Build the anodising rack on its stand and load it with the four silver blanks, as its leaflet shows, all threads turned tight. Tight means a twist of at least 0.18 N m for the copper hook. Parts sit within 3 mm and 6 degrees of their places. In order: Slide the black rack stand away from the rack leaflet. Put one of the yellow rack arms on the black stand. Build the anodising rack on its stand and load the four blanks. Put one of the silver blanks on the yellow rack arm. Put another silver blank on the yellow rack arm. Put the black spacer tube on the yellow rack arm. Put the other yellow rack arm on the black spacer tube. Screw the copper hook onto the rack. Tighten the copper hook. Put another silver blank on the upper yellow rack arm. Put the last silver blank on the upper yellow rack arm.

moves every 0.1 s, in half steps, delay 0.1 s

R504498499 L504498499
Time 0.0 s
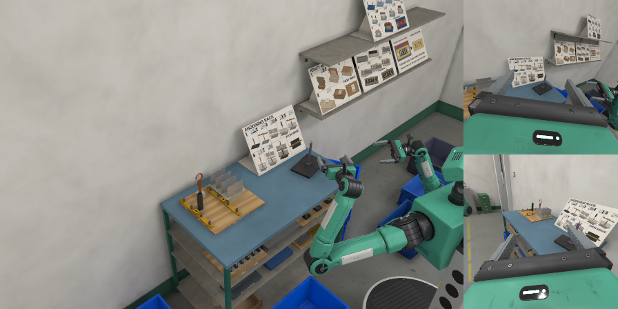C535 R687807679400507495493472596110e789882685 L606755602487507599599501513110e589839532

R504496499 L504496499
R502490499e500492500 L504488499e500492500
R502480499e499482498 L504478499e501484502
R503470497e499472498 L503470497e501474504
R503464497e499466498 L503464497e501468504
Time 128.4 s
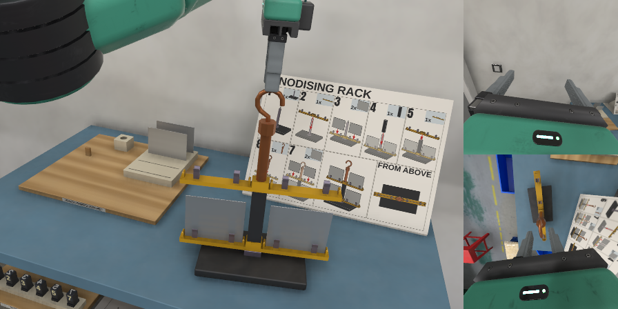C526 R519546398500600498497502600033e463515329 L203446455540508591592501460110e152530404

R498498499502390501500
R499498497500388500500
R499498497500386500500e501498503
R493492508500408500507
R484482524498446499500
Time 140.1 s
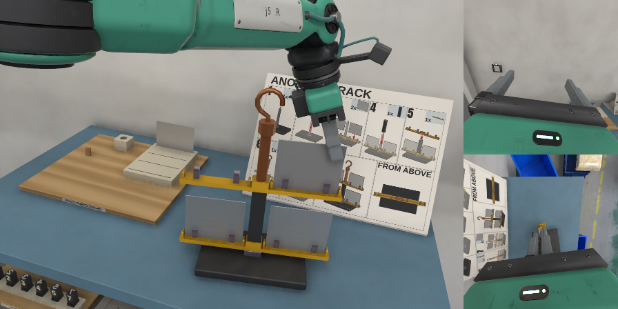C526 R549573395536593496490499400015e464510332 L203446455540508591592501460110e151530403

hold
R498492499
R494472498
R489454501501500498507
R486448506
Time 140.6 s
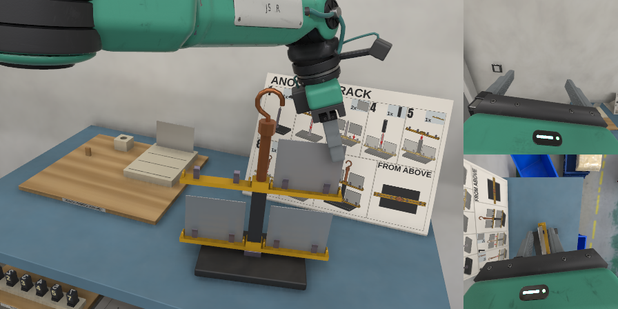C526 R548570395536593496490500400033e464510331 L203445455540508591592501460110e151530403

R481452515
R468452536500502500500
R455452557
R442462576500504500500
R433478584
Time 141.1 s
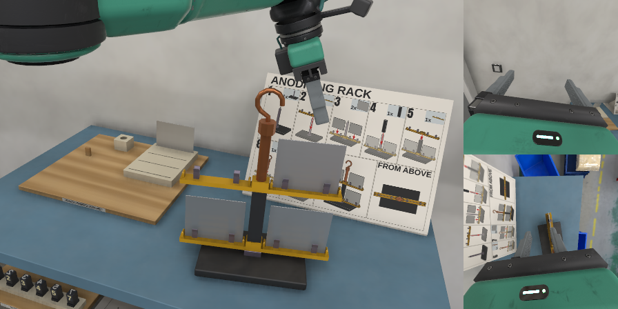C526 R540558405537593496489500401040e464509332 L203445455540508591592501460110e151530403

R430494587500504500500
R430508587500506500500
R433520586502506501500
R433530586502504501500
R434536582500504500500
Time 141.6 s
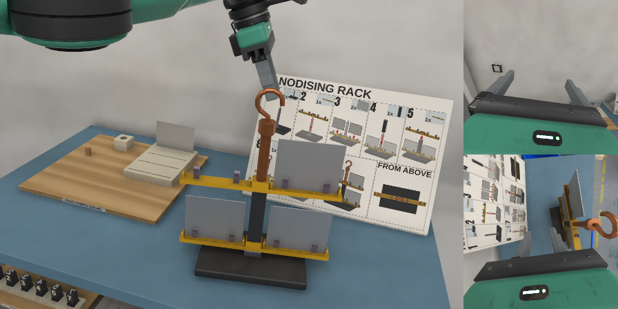C526 R522560428537593494484500401040e467509343 L203446455540508591592501460110e151530403

R434540582500506500500
R435542580499506502500
R435546580499506502500
R437548579502506501500
R437550579e498512579
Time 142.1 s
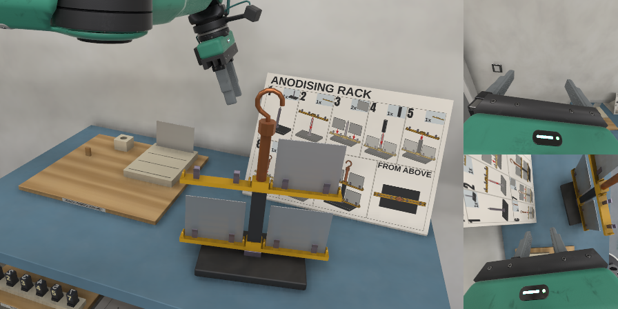C526 R507570448536593492480500402040e469511361 L203446455540508591592501460110e151530403

R438550577500504500500e495510582
R438552577500506500500
R438552577501506498500
R440552575503504499500
R438552577502504501500
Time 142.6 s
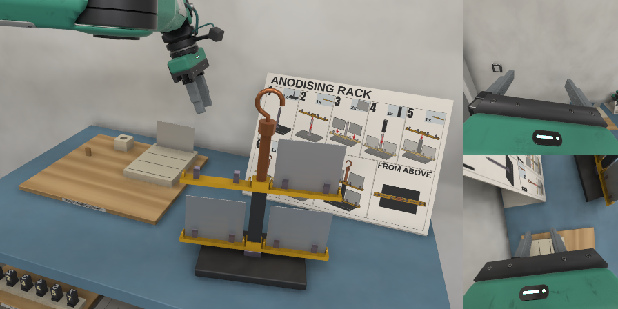C526 R488586471537593490475500403040e466515382 L203446455540508591592501460110e151530403

R440550577500504500500
R438548575500504500500
R444542570e462520585
R455532555502502501500 Le503500505
R469518538
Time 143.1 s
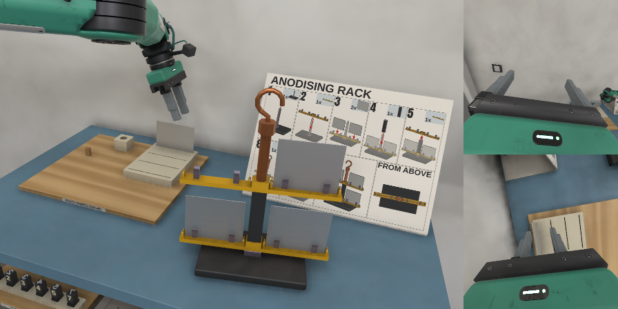C526 R473599491536593489471500404040e458521405 L203446455540508591592501460110e151530403

R483508520
R491502508
hold
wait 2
R501500498
R501504498
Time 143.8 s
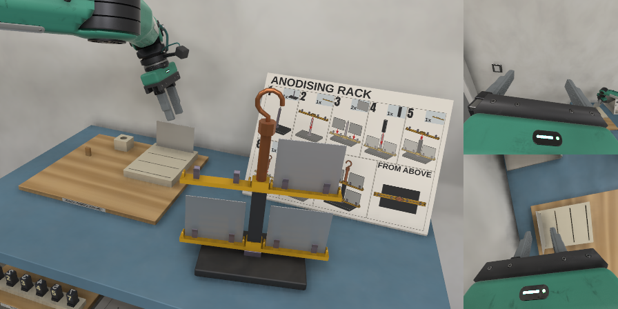C526 R469601495536593490471501404040e454523411 L203446455540508591592501460110e151530404

R499522497
R498544499498500499500
R498558499
R498560499
R499548497
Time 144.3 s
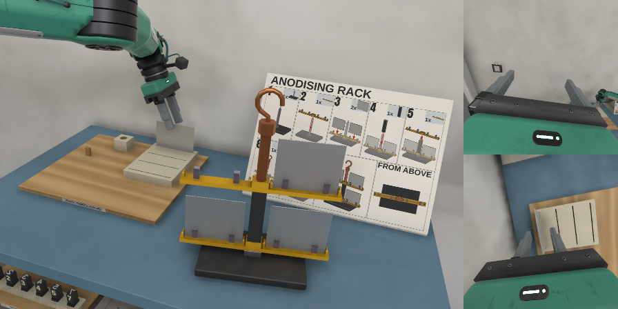C526 R469610495536593489471500404040e452526413 L203446455540508591592501460110e151530404

R499532497
R501514498
hold
hold
R499496497500500500460
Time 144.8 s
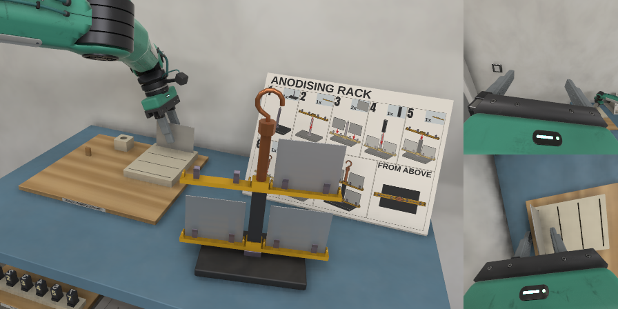C526 R469617495536593489471500404040e451530415 L203446455540508591592501460110e151530404

hold
R501498498
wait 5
R501500498
hold
hold
R501480496
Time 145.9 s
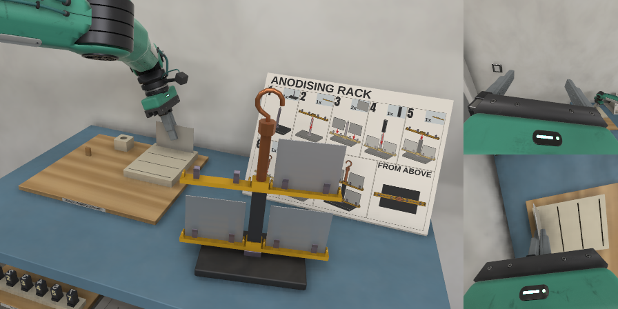C526 R469617495536593489471500404001e451530415 L203446455540508591592501460110e151530404

R501460496
R505454491
R507460479
R513464458500498500500
R520464437
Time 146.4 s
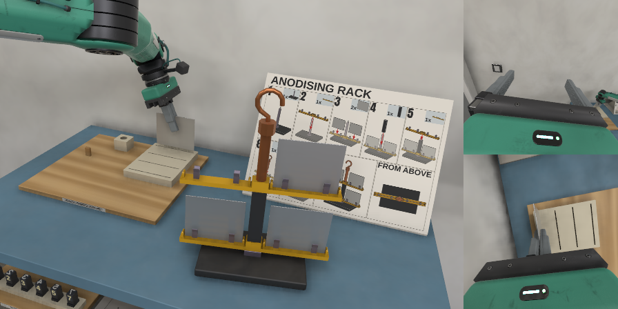C526 R470609493536593489471500404001e454527411 L203446455540508591592501460110e151530404

R528460419500496500500
R531456409500494500500
R532456405500494500500
R530458405500496500500
R530458405500494500500
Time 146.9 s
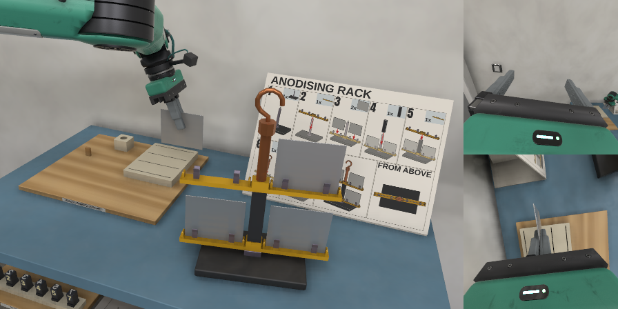C526 R477599473537593491475500403001e464520389 L203445454540507591592501460110e151530404

R530456405500494500500
R532456405500494500500
R532458405498494499500
R533458403497494501500
R531458403499494502500
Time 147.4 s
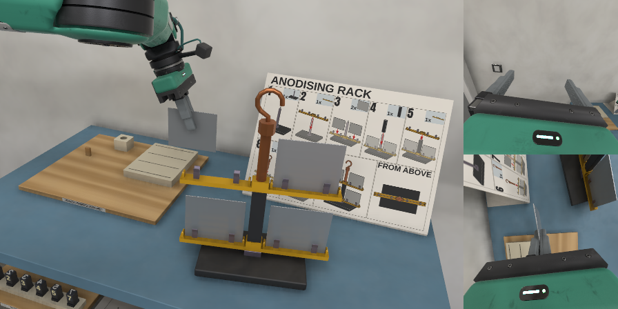C526 R486588448538592493481500402001e469512362 L203446455540508591592501460110e151530404

R530456405500494500500e491482398
R530458405500494500500e483488402
R530458405500494500500e478490405
R530458405500494500500
R529460409
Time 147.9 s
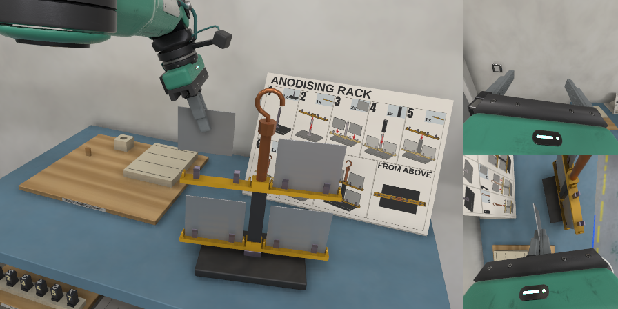C526 R494578426537593495486500401001e465507335 L203446455540508591592501460110e151530404

R527464416498496499500
R521472435
R513480458
R507488477
R504494489
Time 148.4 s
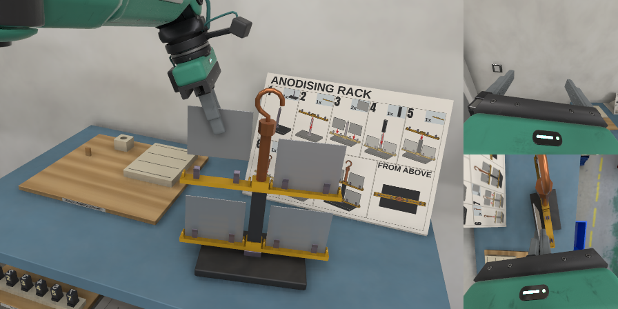C526 R501569405538592496490500401001e458503318 L203446454540508591592501460110e151530404

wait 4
R499498497
hold
hold
R499498497
R498502493
R495510482e494506487
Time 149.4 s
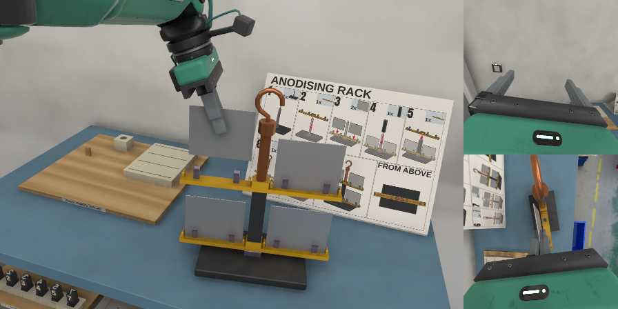C526 R502568403538592496490500401001e458503317 L203446455540508591592501460110e152530404

R495518477
R497520484
R498522493499500502500
R499524497
R498526499
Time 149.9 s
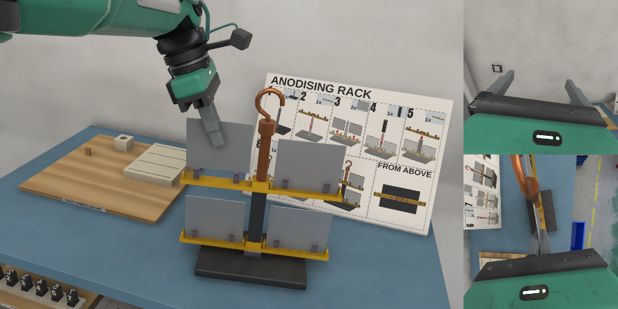C526 R501572400538592496490500401001e457504314 L203445454540508591592501460110e151530403

R499524497
R501518498
hold
hold
hold
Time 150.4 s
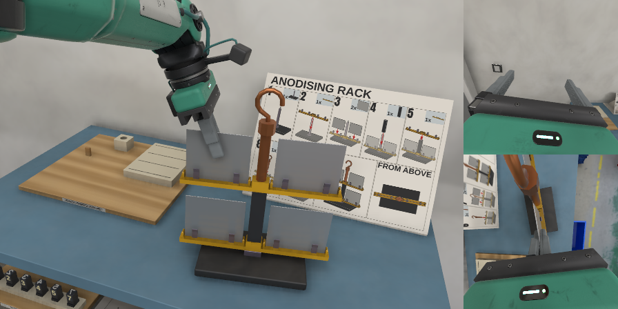C526 R501578400537593496489499401001e457503316 L203446454540507591592501460110e151530403

hold
R499506497500500500532
hold
hold
hold
R499486497
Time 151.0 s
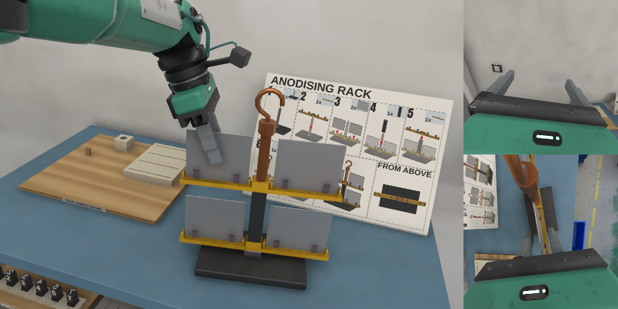C526 R501579400537593495490499401033e457503316 L203446455540508591592501460110e151530403

R497468497
R492450498e495504490
R490436499e494502487
R484432505e496500492
R472434514e501500503
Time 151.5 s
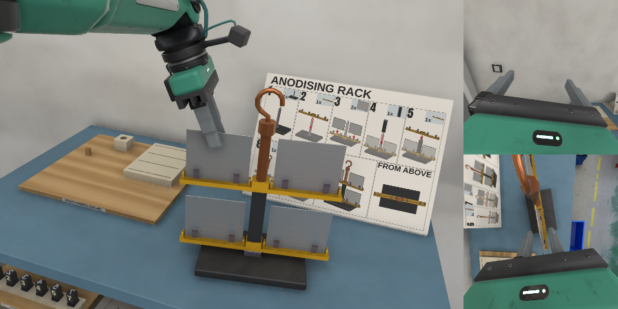C526 R500570400537593496489499401033e456503314 L203446455540508591592501460110e151530404

R464436526e507502511
R459440531e511504518
R461448531500500500500
R467458525
R477472514
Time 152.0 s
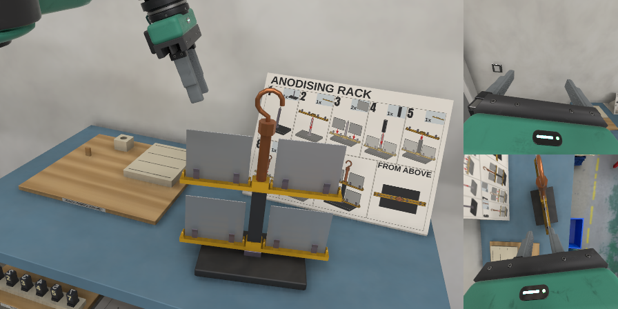C526 R491554407537593496490499401033e458504317 L203446455540508591592501460110e151530404

R488486505
hold
hold
hold
hold
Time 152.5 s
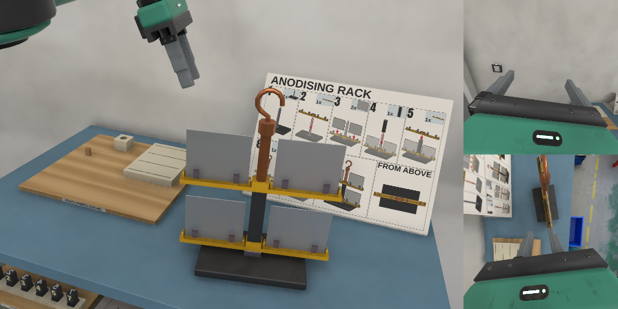C526 R488550409537593496490499401033e459504319 L203446455540508591592501460110e151530404

hold
hold
hold
hold
hold
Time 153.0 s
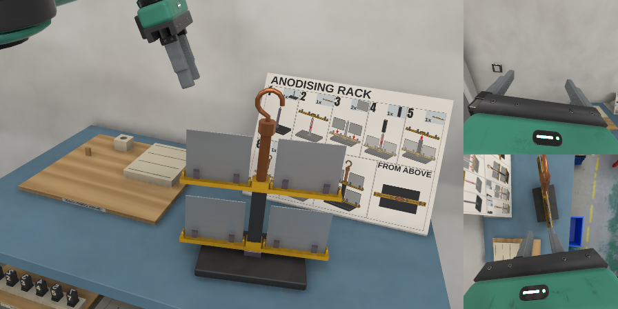C526 R488550409537593496490499401033e459504319 L203446455540508591592501460110e151530404

hold
hold
hold
hold
hold
hold
hold
hold
hold
hold
R501498498
done
